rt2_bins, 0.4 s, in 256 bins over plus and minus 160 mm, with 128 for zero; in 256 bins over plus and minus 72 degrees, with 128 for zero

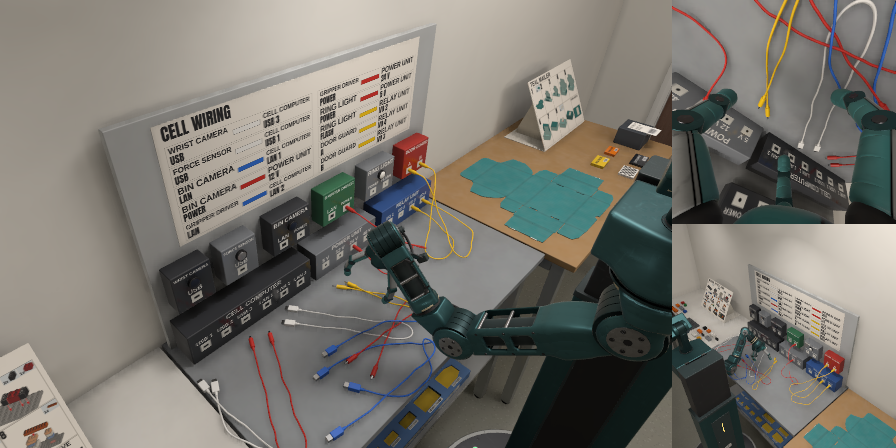R 93 -535 122, -3 -30 -95, 99 14 -7, 119, tips 0 -68 153, 59 34 153, -58 34 153. Base. Camera 810 1 976, -58 -54 -61, -69 72 1

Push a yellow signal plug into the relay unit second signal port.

0 134 109 124 162 114 160 48 128 128 128 128 128 128 128 128 128 128 128 128
